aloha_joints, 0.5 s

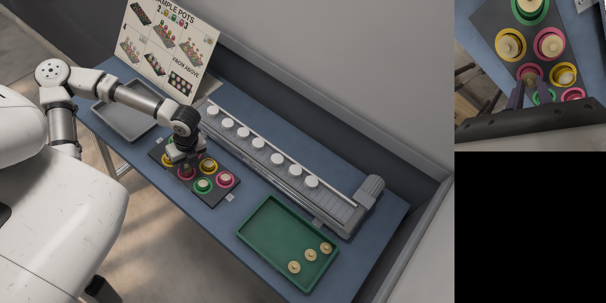R joints -47 101 85 135 79 86 36, 557 -121 53, 0 0 -100, 83 -56 0, 24. Torso joints 625. Base. Camera 39 -418 1004, 54 18 -82, 42 -91 8
[-0.826, 1.755, 1.487, 2.349, 1.383, 1.506, 0.634, 0.22, 0.625, 0.000, 0.000, 0.000]

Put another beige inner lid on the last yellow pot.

[-0.713, 1.802, 1.426, 2.321, 1.305, 1.522, 0.541, 0.22, 0.625, 0.000, 0.000, 0.000]
